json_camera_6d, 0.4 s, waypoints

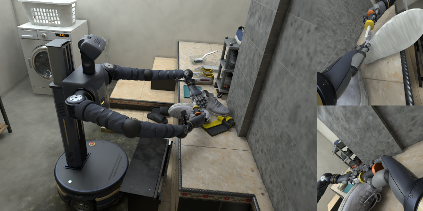R 232 38 1427, 4 -43 90, 100 -6 -7, 15, tips 20 31 124, 24 60 125, 8 62 125, -10 43 56, -22 42 50. L 243 -4 1643, 2 93 37, -43 -33 84, 29, tips 56 -104 74, 27 -144 97, 4 -153 102, -18 -145 97, -40 -123 85. Base. Camera 1564, 6 -85 -53
{"right": {"position": [0.232, 0.038, 1.427], "rotation": [-0.083, -0.899, -0.430, 0.996, -0.056, -0.075], "gripper": 0.015, "thumb": [0.020, 0.031, 0.124], "index": [0.024, 0.060, 0.125], "middle": [0.008, 0.062, 0.125], "ring": [-0.010, 0.043, 0.056], "little": [-0.022, 0.042, 0.050]}, "left": {"position": [0.243, -0.004, 1.643], "rotation": [-0.905, 0.180, -0.386, -0.425, -0.329, 0.843], "gripper": 0.029, "thumb": [0.056, -0.104, 0.074], "index": [0.027, -0.144, 0.097], "middle": [0.004, -0.153, 0.102], "ring": [-0.018, -0.145, 0.097], "little": [-0.040, -0.123, 0.085]}, "base": [0.000, 0.000, 0.000]}

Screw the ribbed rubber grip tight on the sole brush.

{"right": {"position": [0.230, 0.044, 1.431], "rotation": [-0.243, -0.906, -0.347, 0.967, -0.197, -0.162], "gripper": 0.000, "thumb": [0.018, 0.064, 0.109], "index": [0.021, 0.045, 0.118], "middle": [0.006, 0.044, 0.116], "ring": [-0.010, 0.042, 0.056], "little": [-0.021, 0.041, 0.051]}, "left": {"position": [0.241, 0.003, 1.651], "rotation": [-0.907, 0.177, -0.381, -0.420, -0.368, 0.829], "gripper": 0.014, "thumb": [0.056, -0.104, 0.074], "index": [0.028, -0.128, 0.111], "middle": [0.004, -0.153, 0.102], "ring": [-0.018, -0.145, 0.097], "little": [-0.040, -0.122, 0.085]}, "base": [0.000, 0.000, 0.000]}
